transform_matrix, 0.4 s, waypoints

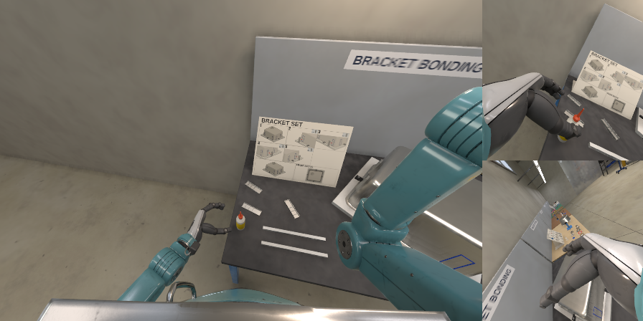R 371 -446 1344, 83 -50 -24, -55 -81 -19, 96, tips 15 -12 123, 21 106 124, 4 106 125. L 363 67 924, 34 -84 -43, -93 -38 1, 75, tips 15 -2 125, 21 -92 125, 4 -92 125. Base. Head 1 48. Camera 107 2 1511, 67 2 -74, 3 -100 0
right matrix: 0.104 -0.550 0.829 0.371 -0.290 -0.813 -0.504 -0.446 0.951 -0.188 -0.244 1.344; gripper: 0.096; thumb: 0.015 -0.012 0.123; index: 0.021 0.106 0.124; middle: 0.004 0.106 0.125
left matrix: 0.171 -0.926 0.337 0.363 -0.390 -0.378 -0.840 0.067 0.905 0.013 -0.425 0.924; gripper: 0.075; thumb: 0.015 -0.002 0.125; index: 0.021 -0.092 0.125; middle: 0.004 -0.092 0.125
base: 0.000 0.000 0.000
head: 0.026 0.836

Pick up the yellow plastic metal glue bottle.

right matrix: 0.103 -0.550 0.829 0.371 -0.290 -0.813 -0.504 -0.446 0.951 -0.188 -0.243 1.344
left matrix: 0.130 -0.937 0.325 0.358 -0.351 -0.350 -0.868 0.069 0.927 -0.002 -0.375 0.874; thumb: 0.015 -0.002 0.124
head: 0.024 0.837
